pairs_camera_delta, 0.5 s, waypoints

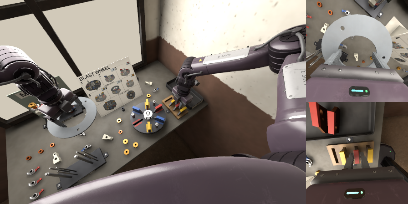R 156 17 747, 0 57 82, 58 67 -46, 21. L -357 59 549, 0 56 83, 41 -75 51, 96. Base. Camera 1478, 0 -56 -83

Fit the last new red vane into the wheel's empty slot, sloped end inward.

R: position x=+0 y=-7 z=-10 rotation rx=+0.1 ry=+0.0 rz=+0.0 grip=-20 | L: position x=+0 y=-2 z=-2 rotation rx=+0.1 ry=+0.0 rz=+0.0 grip=+14 | base forward=+0 left=+0 turn_left=+0.0
